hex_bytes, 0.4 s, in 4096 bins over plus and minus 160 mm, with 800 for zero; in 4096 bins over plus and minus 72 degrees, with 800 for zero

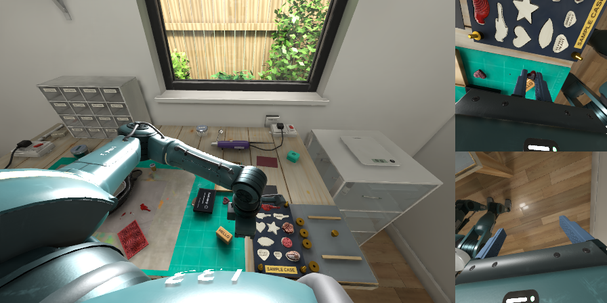R 518 334 -87, -1 100 -2, 99 1 -17, 110. L 42 483 220, -2 100 0, -8 0 -100, 17. Base. Head 28 40. Camera 548, 0 64 77, 100 0 0

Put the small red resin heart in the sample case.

800800800800800800000B4E98E7F1808800492E63800800800800800
